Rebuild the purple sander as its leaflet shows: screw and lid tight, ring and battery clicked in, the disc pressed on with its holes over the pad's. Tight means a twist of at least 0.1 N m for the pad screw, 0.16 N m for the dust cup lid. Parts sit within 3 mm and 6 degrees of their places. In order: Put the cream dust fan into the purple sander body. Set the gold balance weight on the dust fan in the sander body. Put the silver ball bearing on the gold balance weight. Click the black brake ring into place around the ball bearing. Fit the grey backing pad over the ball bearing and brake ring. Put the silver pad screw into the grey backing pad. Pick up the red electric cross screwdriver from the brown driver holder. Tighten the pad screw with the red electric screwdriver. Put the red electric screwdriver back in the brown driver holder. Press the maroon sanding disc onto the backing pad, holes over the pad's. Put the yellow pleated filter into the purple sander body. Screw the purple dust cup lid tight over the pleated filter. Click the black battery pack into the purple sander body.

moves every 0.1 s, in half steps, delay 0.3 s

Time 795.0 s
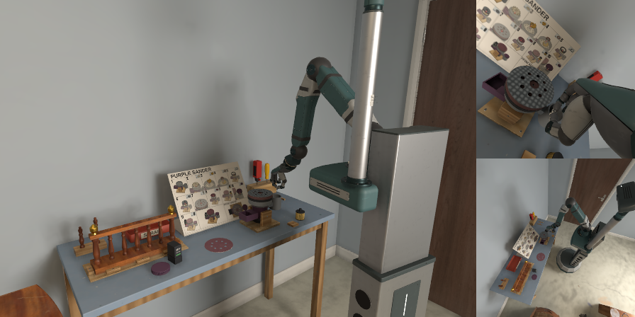C514 R552621608498600498444500583001t517534607i519556608m507543570e586483568

R477532499
hold
hold
hold
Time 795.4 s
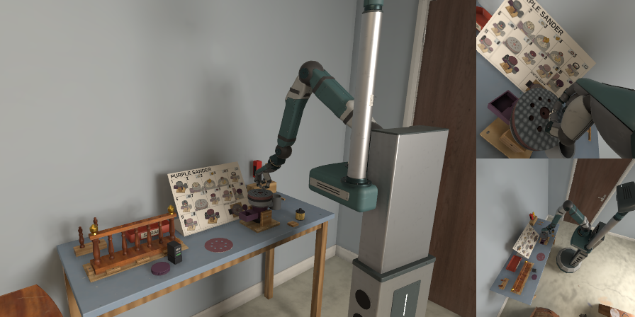C514 R535624609498600498435500576001t517534607i519556608m507543570e578488568

R499506499501504504500
R500510497502506509500
R502508496501506507500
hold
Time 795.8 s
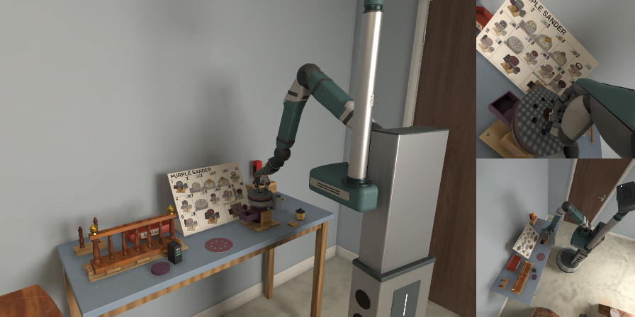C514 R534625609498600498435500576001t517534607i519556608m507543570e577490569

hold
R500500500
hold
R500504500
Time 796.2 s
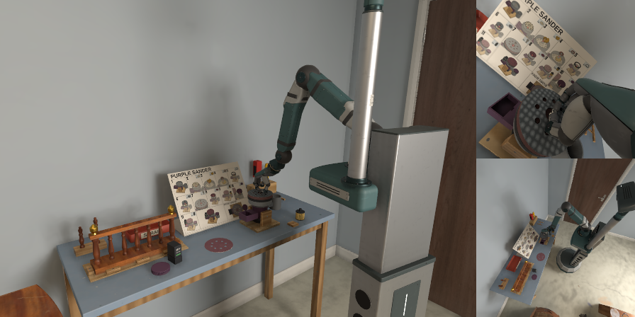C514 R534626609494600499438497578001t517534607i519556608m507543570e576491569

R500506500
R500508500
R500506500
hold
hold
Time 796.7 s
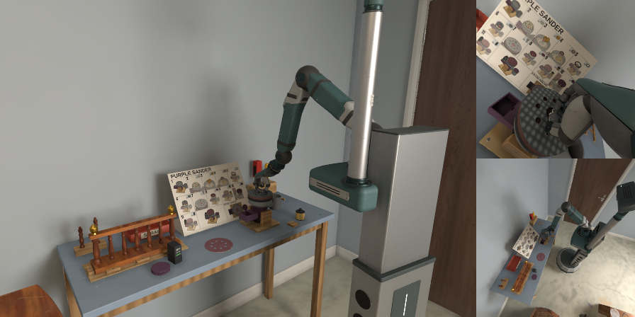C514 R534627609494600499438497578001t517534607i519556608m507543570e576492570

R501500501
hold
hold
hold
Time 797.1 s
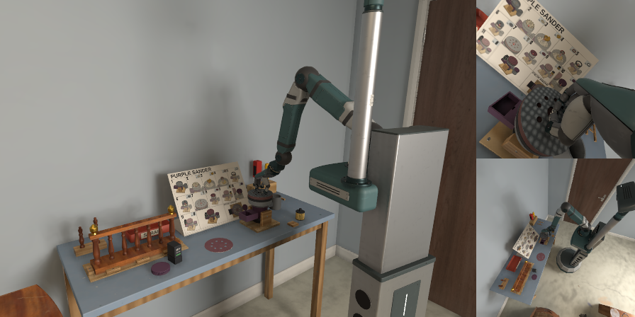C514 R534628609494600499438497578001t517534607i519556608m507543570e576492570

Ri500499500
Rt500499500i500499500
Rt500498500i500502500
Rt500497500i500503499
hold
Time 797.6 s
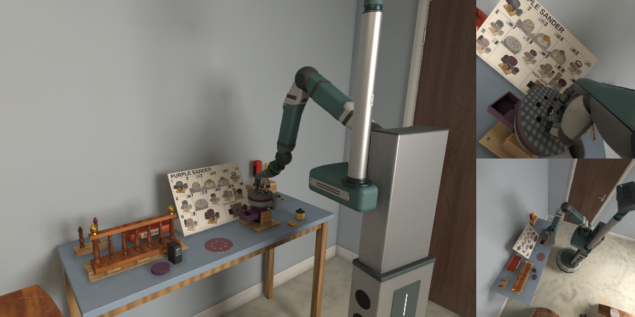C514 R534628609494600499438497578001t517534607i518556608m507543570e576492570

Rt500501500i499503500m500500501
Rm500500502
hold
Rt500494501i499507500m500500502
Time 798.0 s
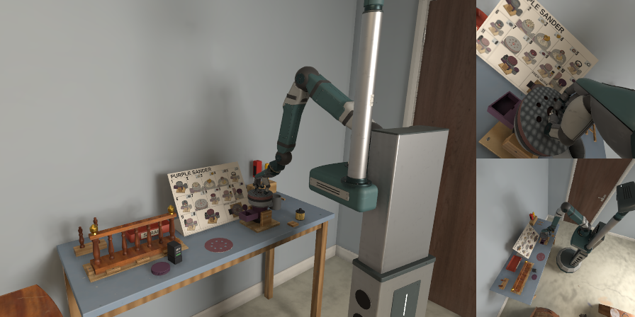C514 R534628609494600499438497578005t517531607i519559608m507543570e576492570

Rt500494501m500500502
hold
Rt500498499
R501494499t500498499
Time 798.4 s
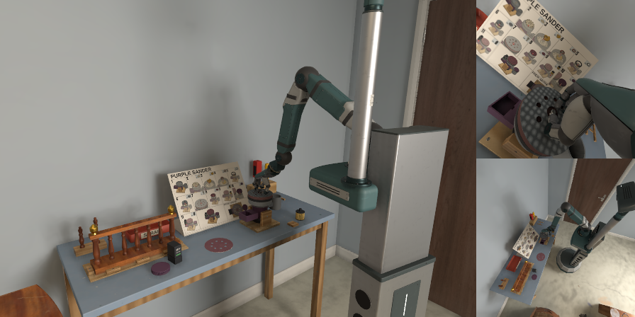C514 R534628609494600499438497578009t517530607i518564608m507543573e576492570

R501480499t500499499
R500458500
R500434500t500501500
R500438500
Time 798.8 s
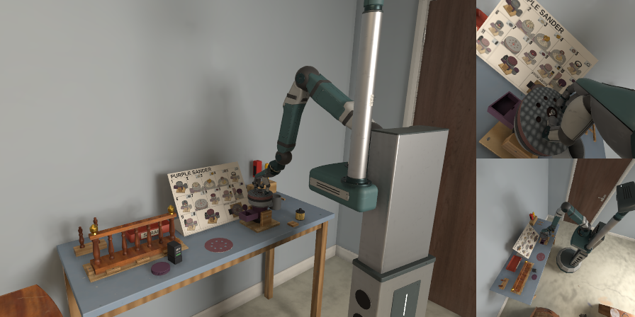C514 R534626609494600499438497578014t517526606i517567608m507543574e576491569

R501466499
R500492500
hold
hold
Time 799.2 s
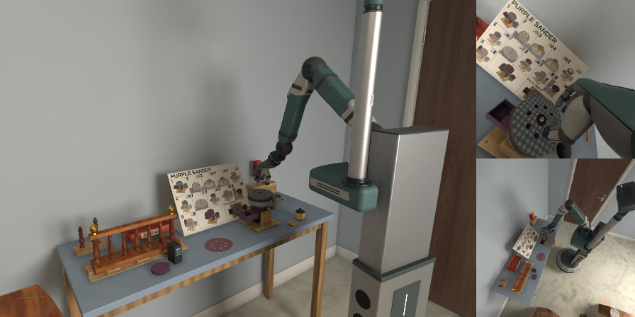C514 R534616609494600499438496578013t517527606i517567608m507543574e581484565

Rt500499501i500501502m500500501
Rt501494509i499509511m499501512
Rt500480517i501523517m498510532
Rt499469516i503530513m498539546
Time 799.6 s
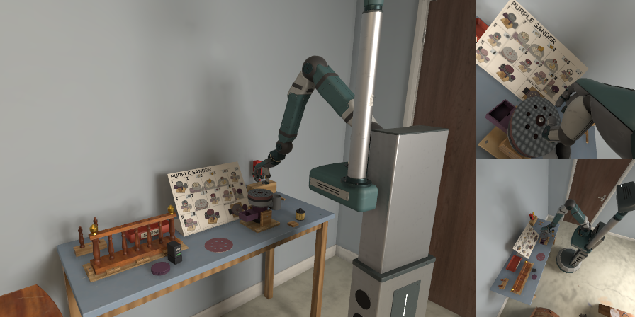C514 R534616609494600499438497578013t517527606i517567608m507543574e581483564

Rt500469507i504523505m498559536
Rt498481500i503511500m500544517
Rt498492498i502506499m500525502
Rm500511499
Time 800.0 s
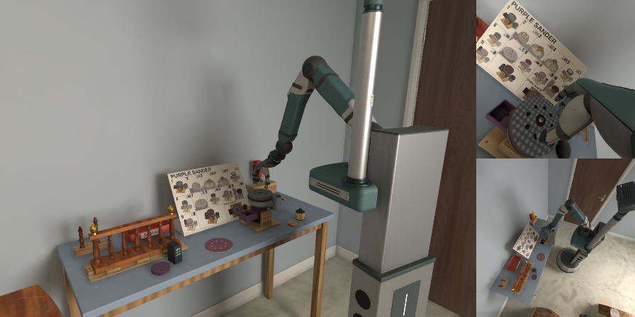C514 R534616609494600499438497578066t517501625i518596626m504567618e581483564

hold
B500500502
B500500510
B500500521
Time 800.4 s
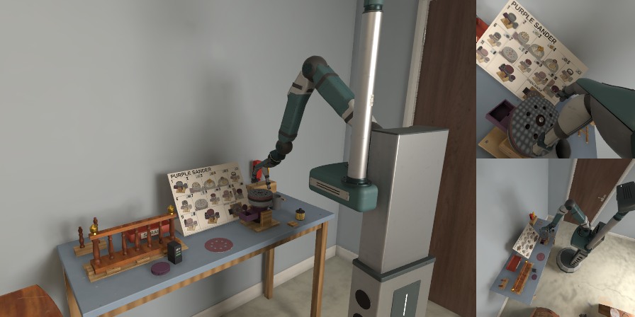C514 R534616609494600499438497578096t516488623i521604625m504605625e581483564

R499500499 B500500533
B500500543
R499500499 B500500553
B500500562
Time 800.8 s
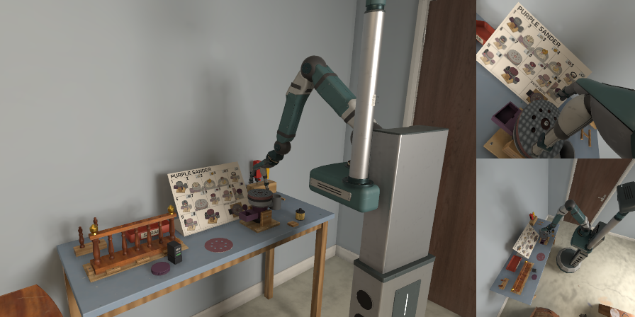C514 R530616605494600499435497576096t515488623i521604625m504606625e580483563

B500500569
B500500574
R499500499 B500500578
B500500581
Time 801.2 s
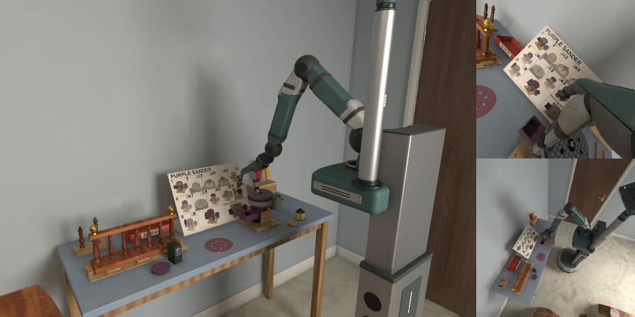C514 R515616588494600498424497564096t515488623i521604625m504606625e572483555

B500500583
B500500582
B500500580
B500500576
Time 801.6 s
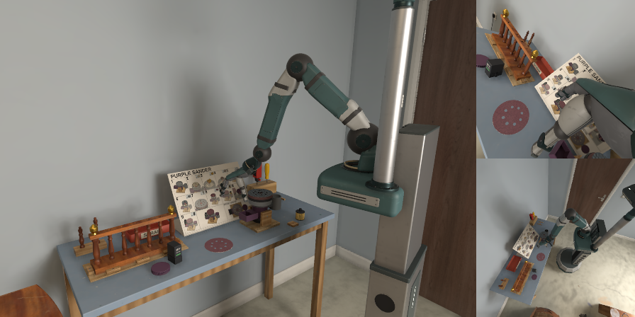C514 R500616560495600496411497545096t515488623i521604625m504606625e562483541

B500500571
B500500564
B500500556
R501500501 B500500547
